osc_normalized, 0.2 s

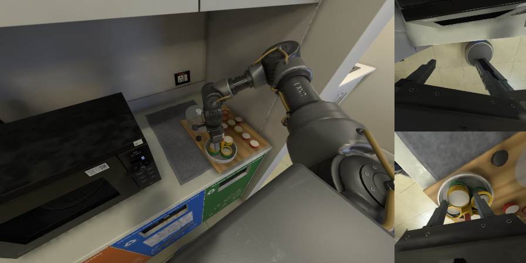R 467 -365 1011, -4 -12 -99, 95 -31 0, 62. L 350 330 1313, 0 0 -100, -34 -94 0, 110. Base. Head -32 46. Camera 118 -43 1583, 59 -37 -72, -53 -85 0

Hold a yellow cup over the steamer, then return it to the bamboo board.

[0.130, -0.019, 0.093, 0.000, -0.001, -0.148, -0.12, 0.000, 0.000, 0.000, 0.000, 0.000, 0.000, -1.00, 0.000, 0.000, 0.000, 0.000, 0.000]
